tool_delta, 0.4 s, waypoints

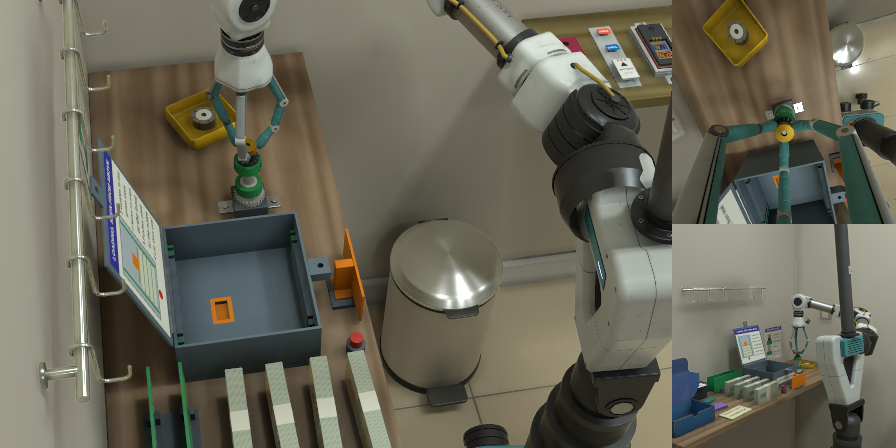R -95 1137 1101, 0 100 0, 83 0 -56, 25, tips 0 -18 199, 16 10 199, -17 10 199. Base. Camera 1276, 3 77 64, 100 -4 0

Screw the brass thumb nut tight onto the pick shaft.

R500501499500500601485t500506498i491495497m508495497 B500500500
